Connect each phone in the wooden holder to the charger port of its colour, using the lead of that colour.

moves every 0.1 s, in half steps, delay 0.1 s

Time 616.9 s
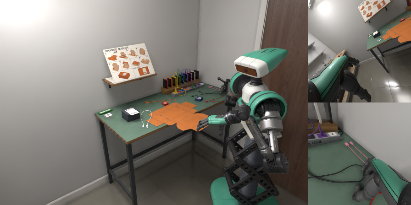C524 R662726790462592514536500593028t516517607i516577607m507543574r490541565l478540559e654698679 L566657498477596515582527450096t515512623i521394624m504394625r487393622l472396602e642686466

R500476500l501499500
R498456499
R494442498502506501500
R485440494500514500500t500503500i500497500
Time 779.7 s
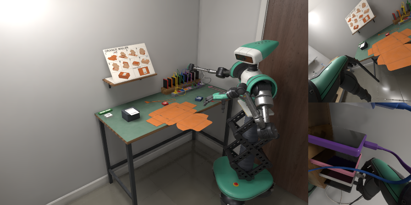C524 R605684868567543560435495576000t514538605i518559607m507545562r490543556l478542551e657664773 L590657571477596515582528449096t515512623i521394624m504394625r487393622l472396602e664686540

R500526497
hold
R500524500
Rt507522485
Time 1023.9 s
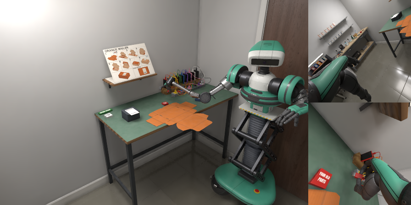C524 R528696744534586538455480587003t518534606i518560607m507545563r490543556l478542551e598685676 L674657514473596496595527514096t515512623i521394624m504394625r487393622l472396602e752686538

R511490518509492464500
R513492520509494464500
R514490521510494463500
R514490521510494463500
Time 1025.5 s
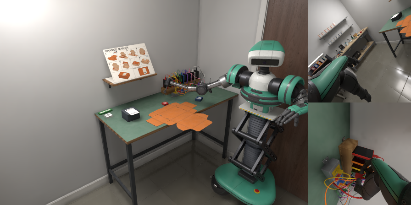C524 R544695785571546553440500580003t518534606i518560607m507545563r490543556l478542551e598678700 L674657514473596497595527514096t515512623i521394624m504394625r487393622l472396602e752686538

R540500533t500507497i501493497
R540502530
R538504529
R535506526
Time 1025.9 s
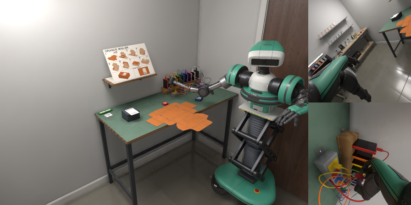C524 R552695791571546553440500580003t518534606i518560607m507545563r490543556l478542551e603683702 L674657514473596496595527514096t515512623i521394624m504394625r487393622l472396602e752686537

R532508524
R529512522
R521518516
R511524508
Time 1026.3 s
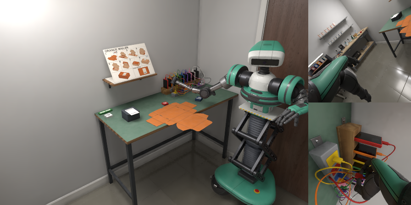C524 R558698796571546553440500580003t518534606i518560607m507545563r490543556l478542551e607687704 L674657514473596496595527514096t515512623i521394624m504394625r487393622l472396602e752686537

R503528502
R500532500
R498534499
R498534499
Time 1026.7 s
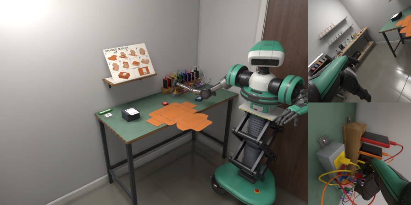C524 R558704796571546553440500580003t518534606i518560607m507545563r490543556l478542551e608688704 L674657514473596496595527514096t515512623i521394624m504394625r487393622l472396602e752686537

R498528499
R498520499
R498510499
hold
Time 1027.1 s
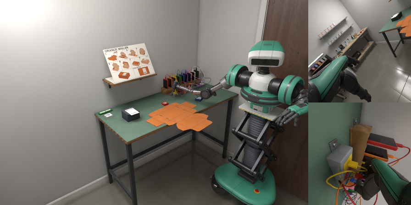C524 R558709796571545553440500580003t518534606i518560608m507545563r490543556l478542551e608688704 L674657514473596496595527514096t515512623i521394624m504394625r487393622l472396602e752686537

hold
hold
R500504500
R500506500
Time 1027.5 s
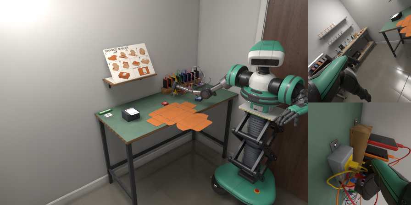C524 R558709796571546553440500580003t518534606i518560608m507545563r490543556l478542551e608688704 L674657514473596496595527514096t515512623i521394624m504394625r487393622l472396602e752686537

R500508500
R500508500
R500506500
hold
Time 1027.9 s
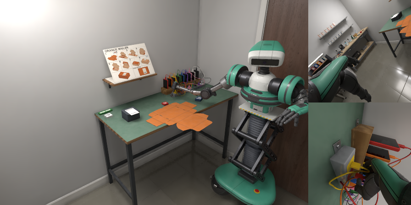C524 R558711796571546553440500580003t518534606i518560608m507545563r490543556l478542551e608688704 L674657514473596496595527514096t515512623i521394624m504394625r487393622l472396602e752686537

hold
hold
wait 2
R500504500
R500508500
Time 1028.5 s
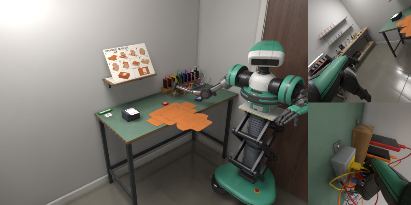C524 R558711796571546553440500580003t518534606i518560608m507545563r490543556l478542551e608688704 L674657514473596496595527514096t515512623i521394624m504394625r487393622l472396602e752686537

hold
hold
R500502500t501508496
Rt501509496i502491496
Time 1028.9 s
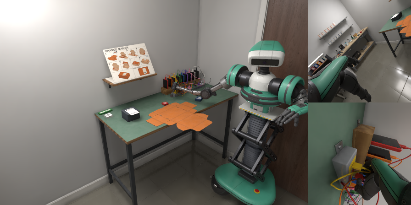C524 R558711796571546553440500580003t518534606i518560608m507545563r490543556l478542551e608688704 L674657514473596496595527514096t515512623i521394624m504394625r487393622l472396602e752686537

R500500500t501512494i502489494
R500492500t502514493i503487493
R500482500t502515492i503485492
R499472502t501511494i501489494
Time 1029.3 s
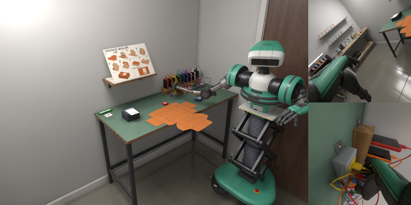C524 R558711796571546553440500580003t518534606i520560608m507545563r490543556l478542551e608688704 L674657514473596496595527514096t515512623i521394624m504394625r487393622l472396602e752686537

R496466502t500507497i499493497
R492466507t501507497
R490472510
R490478510
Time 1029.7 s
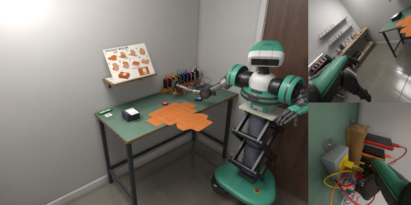C524 R557704797571546553440500580003t517534606i518560608m507545563r490543556l478542551e606685705 L674657514473596496595527514096t515512623i521394624m504394625r487393622l472396602e752686537

R491482508
R495490506
hold
hold
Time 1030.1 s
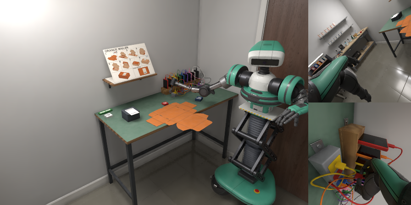C524 R555701798571545553440500580003t518534606i518560608m507545563r490543556l478542551e605683706 L674657514473596496595527514096t515512623i521394624m504394625r487393622l472396602e752686537

R500498500
R500500500
R500506500
R499514502
R499522502
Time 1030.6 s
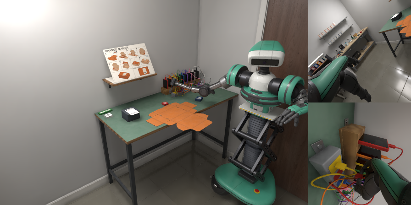C524 R555703798571546553440500580003t518534606i518560608m507545563r490543556l478542551e605683706 L674657514473596496595527514096t515512623i521394624m504394625r487393622l472396602e752686537

R499526502
R499528502
R502524501
R503520500
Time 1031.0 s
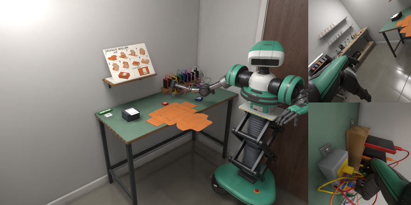C524 R555708799571546553440500580003t518534606i518560608m507545563r490543556l478542551e605683707 L674657514473596496595527514096t515512623i521394624m504394625r487393622l472396602e752686537

R503516500
hold
hold
hold
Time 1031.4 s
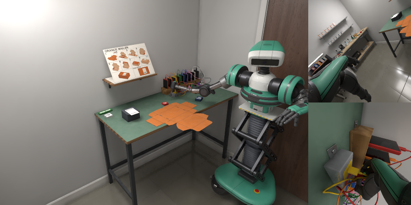C524 R555710799571546553440500580003t518534606i518560608m507545563r490543556l478542551e606683707 L674657514473596496595527514096t515512623i521394624m504394625r487393622l472396602e752686537

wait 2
R500504500
R500508500
R505506496
R509504492
R511502488
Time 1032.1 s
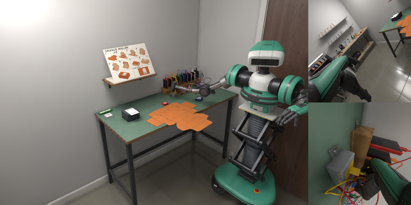C524 R556711798571546553440500580003t518534606i518560608m507545563r490543556l478542551e607685706 L674657514473596496595527514096t515512623i521394624m504394625r487393622l472396602e752686537

R511500488
R510500490
R507502490t501508496i502492496
Ri501493497
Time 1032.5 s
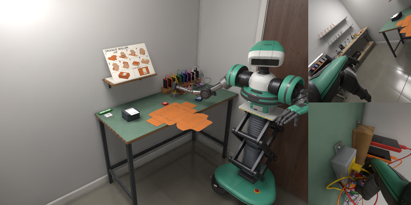C524 R558712796571546553440500580003t517534606i518560608m507545563r490543556l478542551e608688704 L674657514473596496595527514096t515512623i521394624m504394625r487393622l472396602e752686537

R500500500t501507497
hold
R499500502
hold
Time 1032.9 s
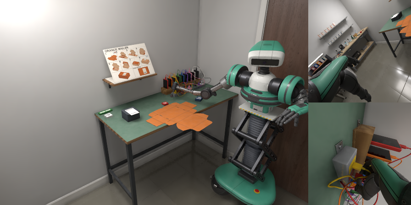C524 R558712796571546553440500580003t517534606i518560608m507545563r490543556l478542551e608688704 L674657514473596496595527514096t515512623i521394624m504394625r487393622l472396602e752686537

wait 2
R499502502
R499504502
R500504500
R500504500
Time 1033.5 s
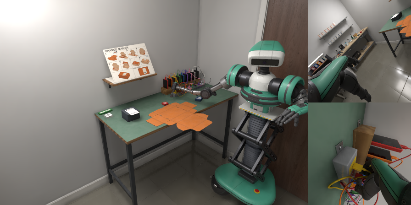C524 R558712796571546553440500580003t517534606i518560608m507545563r490543556l478542551e608688704 L674657514473596496595527514096t515512623i521394624m504394625r487393622l472396602e752686537

R500504500
R502504501t501509496i502491496
Rt502510495i502490495
R500504500t502512494i502489494
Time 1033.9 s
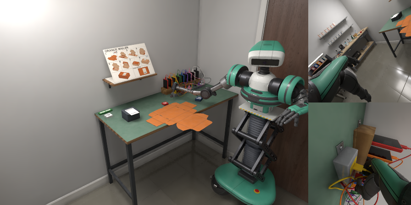C524 R558712796571546553440500580003t517534606i518560608m507545563r490543556l478542551e608688705 L674657514473596496595527514096t515512623i521394624m504394625r487393622l472396602e752686537

R497502498t502513493i502488493
R498502499t502514492i503487492
hold
R502502501
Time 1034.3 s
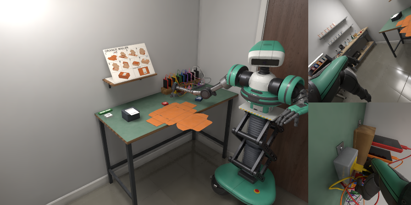C524 R557712796571546553440500580003t517535606i520560608m507545563r490543556l478542551e608688705 L674657514473596496595527514096t515512623i521394624m504394625r487393622l472396602e752686538

hold
R501502498
hold
hold
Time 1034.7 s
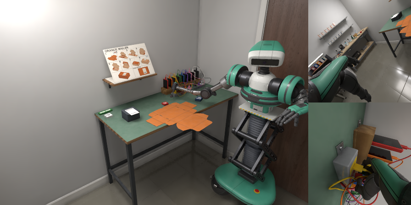C524 R557712796571546553440500580003t517535606i522560608m507545563r490543556l478542551e608688705 L674657514473596496595527514096t515512623i521394624m504394625r487393622l472396602e752686538

hold
R502502497506500502500
R502502497509500504500e507514488
R504502495510500507500
R504502495511500508500
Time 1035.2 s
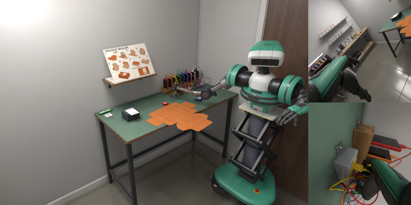C524 R558712796570545555440495580003t517535606i522560608m507545563r490543556l478542551e609690703 L674657514473596496595527514096t515512623i521394624m504394625r487393622l472396602e752686537

R504504495510500507500
R504504495508500506500
R502506497505500504500
hold
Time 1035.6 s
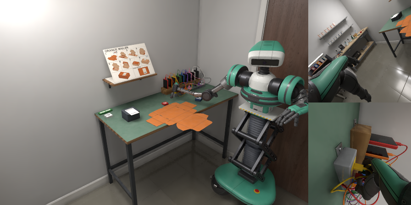C524 R558712795568545558441486580003t516535606i523560608m507545563r490543556l478542551e611692702 L674657514473596496595527514096t515512623i521394624m504394625r487393622l472396602e752686537

hold
hold
hold
hold
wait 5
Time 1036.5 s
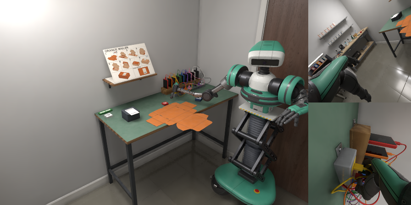C524 R558712795567545558441485579003t516535606i523560608m507545563r490543556l478542551e611692702 L674657514473596496595527514096t515512623i521394624m504394625r487393622l472396602e752686537

hold
hold
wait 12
R503506500500500500500
R503508500500500503500t503518490i499482489
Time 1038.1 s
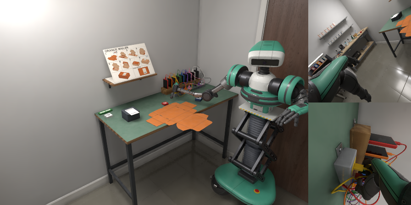C524 R558713795567546558441485579003t516535606i523560608m507545563r490543556l478542551e611692702 L674657514473596496595527514096t515512623i521394624m504394625r487393622l472396602e752686537

R503508500499498504500t504519489i500481488
R502510501499496504500i500481488
R502510501500500503500
R500512500500506503500
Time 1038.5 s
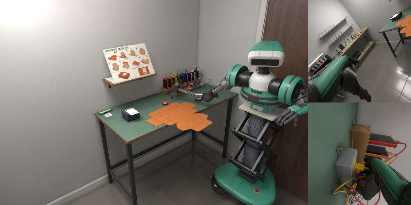C524 R558713795565548559441483579002t515535606i518560608m507545563r490543556l478542551e612693702 L675657513473596497595527514096t515512623i521394624m504394625r487393622l472396602e752686537

R500512500
hold
hold
R500514500497500500500t506524484i505477483
R500516500t506525483i505475482
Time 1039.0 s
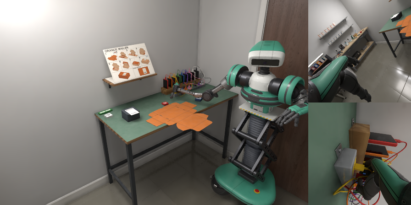C524 R558714795566549557443483580002t514536605i518560608m507545563r490543556l478542551e611692702 L675657513473596497595527514096t515512623i521394624m504394625r487393622l472396602e752686537

R497520500497498500500
R497522500497496500500
R500524500497500500500
R500526500497506500500
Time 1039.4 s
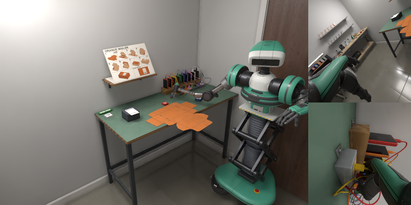C524 R558714795565550557443482580001t513536605i518560608m507545563r490543556l478542551e611692702 L675657513473596497595528514096t515512623i521394624m504394625r487393622l472396602e752686537

R498530499497504500500
R498532499498498499500
R500528500497496498500
R500522497
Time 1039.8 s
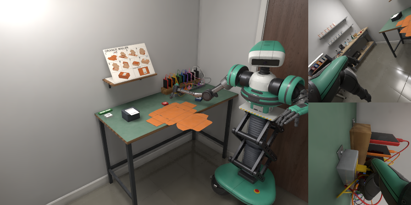C524 R558716796565551556444482581000t511538604i519560607m507545563r490543556l478542551e611692703 L675657513473596497595528514096t515512623i521394624m504394625r487393622l472396602e752686537

hold
hold
hold
hold
R502518497500500500500
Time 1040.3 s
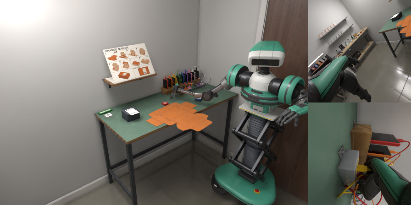C524 R558716796565551556444482581000t511538604i519560607m507545563r490543556l478542551e611692702 L675657513473596497595528514096t515512623i521394624m504394625r487393622l472396602e752686537

R504520495
R504522495499500502500
R503524492499500502500
R503526492
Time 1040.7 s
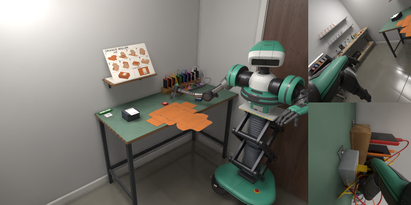C524 R558716796563552557444480581000t511539603i519561608m507545563r490543556l478542551e612693702 L675657513473596497595528514096t515512623i521394624m504394625r487393622l472396602e752686537

R502528494498500499500
hold
hold
hold
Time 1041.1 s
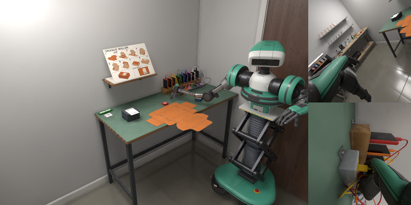C524 R558717795563553557445478580000t510539603i518561608m507545563r490543556l478542551e612693702 L675657513473596497595528514096t515512623i521394624m504394625r487393622l472396602e752686537

R502522497494500495500t510521487i505475483
R502518497493500492500t510520488i505476484
R500512497493500490500
R500508497490498487500t510519489i505477485
R498502499490498487500
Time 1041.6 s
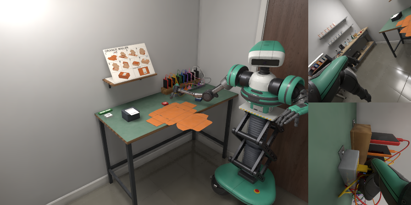C524 R558716795565552556444483581000t511538604i518561608m507545563r490543556l478542551e611692702 L675657513473596497595527514096t515512623i521394624m504394625r487393622l472396602e752686537

R498500499491500488500
R498496499492500491500i505478486
R498494499495500494500
hold
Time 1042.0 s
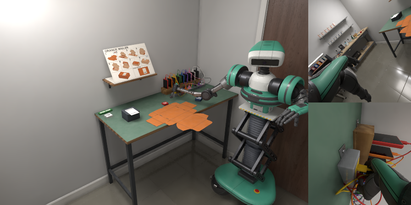C524 R558716796568551553443492582001t514537605i518560607m507545563r490543556l478542551e609690703 L674657514473596496595527514096t515512623i521394624m504394625r487393622l472396602e752686537

hold
Rt507520487
Rt505513492i503485491m500500502r500499502l500499501
R500498500t504500499i501499498m500499506r500499503l500499503
Rt502490501i498509500m500497509r500498508l501498507
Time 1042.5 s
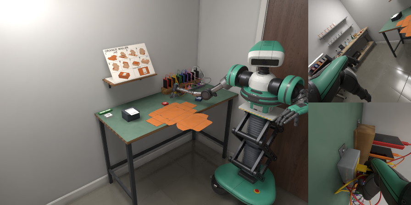C524 R558715796569550553443493582001t514536605i519560608m507544565r490542558l478541552e609690703 L674657514473596496595527514096t515512623i521394624m504394625r487393622l472396602e752686537

Rt502487502i498511500m500499508r500499505
R498496499t502487502i497511500m499500506l500499504
R495488496t503489501i499505500r500500502l500500502
R490476493t502495500i500501500l500500502
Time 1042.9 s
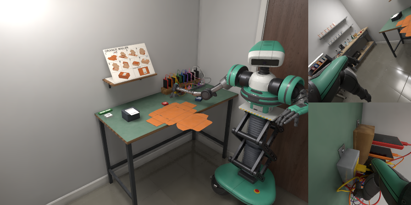C524 R557714795569550553443493582021t517522607i517572607m506543574r490541563l478539558e609689703 L674657514473596496595527514096t515512623i521394624m504394625r487393622l472396602e752686537

R484460488498500499500t500501500i500499500m500500501r500500502
R479448484498498496500r500500502
R473442480498496493500i500499500
R465444474497496488500
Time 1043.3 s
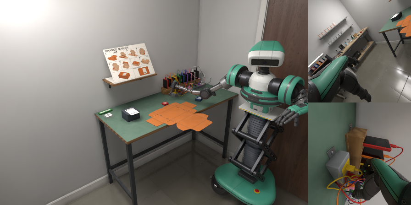C524 R553704792569549553441496581020t517522607i517571607m506543574r490540566l479539560e605686702 L674657514473596496595527514096t515512623i521394624m504394625r487393622l472396602e752686537

R453454462497496488500
R445462454498498493500
R444472441
R447478428
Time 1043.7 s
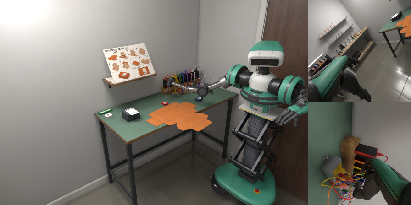C524 R542696782571546553440500580019t517523607i517571607m506543574r490540566l479539560e598678700 L674657514473596496595527514096t515512623i521394624m504394625r487393622l472396602e752686537

R454488418496496502500
R460494417492490504500
R467502425487482508500e501524446
R472508431483476510500
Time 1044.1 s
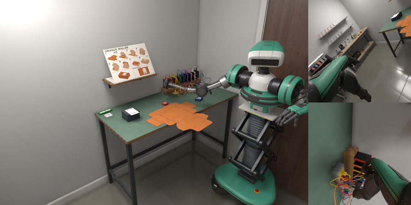C524 R533695765566551556434503575019t517523607i517571607m506543574r490540566l479539560e595679690 L674657514473596496595527514096t515512623i521394624m504394625r487393622l472396602e752686537

R475510436480472513500
R474512438480472513500
R473512440480472513500
R473512440480472513500
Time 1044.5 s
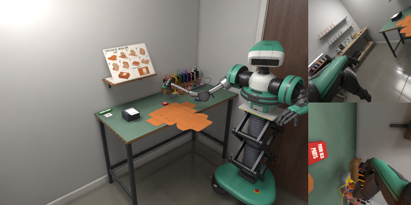C524 R527698752549564559420506559019t517523607i517571607m506543574r490540566l479539560e599686680 L674657514473596496595527514096t515512623i521394624m504394625r487393622l472396602e752686537

R475514444480472513500
R478518446480472513500
R479522452482474511500
R479526454483476510500
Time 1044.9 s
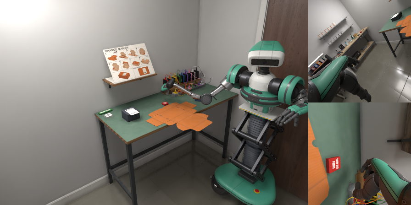C524 R521702740530576558409505541019t517523607i517571607m506543574r490540566l479539560e602689673 L674657514473596496595527514096t515512623i521394624m504394625r487393622l472396602e752686537

R480528457483478510500
R480530457484478511500
R483532460484478511500
R485534464486480509500
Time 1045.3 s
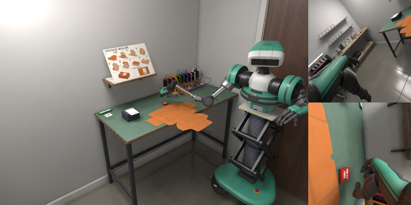C524 R516709731515584552403502525019t517523607i517571607m506543574r490540566l479539560e605692669 L674657514473596496595527514096t515512623i521394624m504394625r487393622l472396602e752686537

R489540474491488506500
R492544487495494504500
R495538494
R498526499
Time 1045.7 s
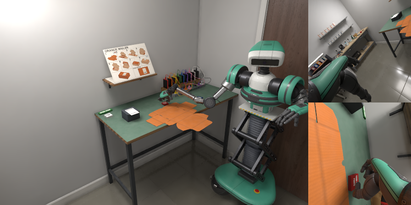C524 R514717727510587549402500519019t517523607i517571607m506543574r490540566l479539560e607695668 L674657514473596496595527514096t515512623i521394624m504394625r487393622l472396602e752686537

R501514498
hold
hold
hold
R502510501
